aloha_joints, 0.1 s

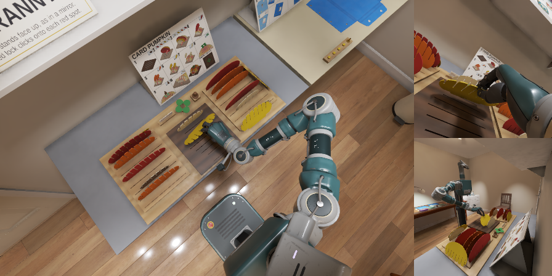R joints 71 59 -122 123 -37 -71 123, 509 -162 132, 65 8 -76, 76 1 65, 0, tips 15 41 125, 25 51 126, 6 54 125, -10 42 56, -22 42 51. Torso joints 764. Base. Camera 271 44 1082, 20 -19 -96, -65 -76 1
[1.239, 1.030, -2.134, 2.145, -0.652, -1.232, 2.151, 0.00, 0.015, 0.041, 0.125, 0.025, 0.051, 0.126, 0.006, 0.054, 0.125, -0.010, 0.042, 0.056, -0.022, 0.042, 0.051, 0.764, 0.000, 0.000, 0.000]

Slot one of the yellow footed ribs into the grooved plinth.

[1.229, 1.031, -2.130, 2.139, -0.659, -1.229, 2.174, 0.00, 0.019, 0.057, 0.119, 0.022, 0.042, 0.122, 0.006, 0.046, 0.121, -0.010, 0.042, 0.057, -0.022, 0.042, 0.051, 0.764, 0.000, 0.000, 0.000]
